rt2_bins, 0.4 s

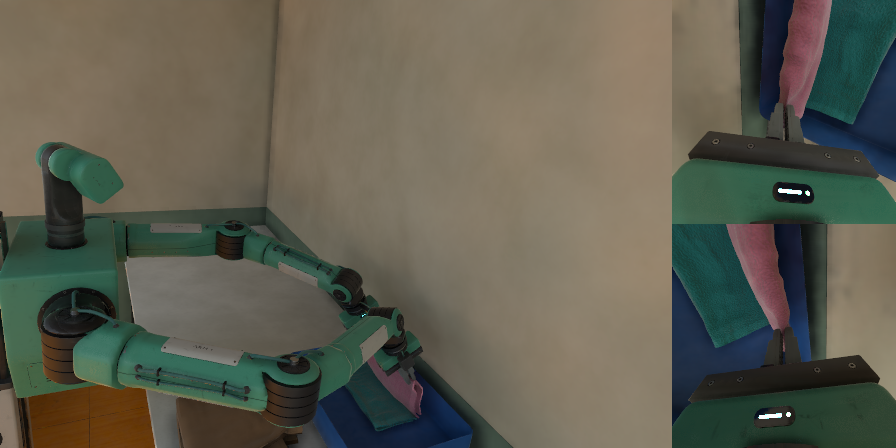R 825 -276 131, 50 0 -87, 87 0 50, 5. L 823 -78 130, 50 -1 -87, -87 1 -50, 4. Base. Camera 131 -1118 889, 43 84 -32, 90 -42 11

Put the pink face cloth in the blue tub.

0 108 129 114 128 128 128 255 108 129 114 128 128 128 255 128 128 128
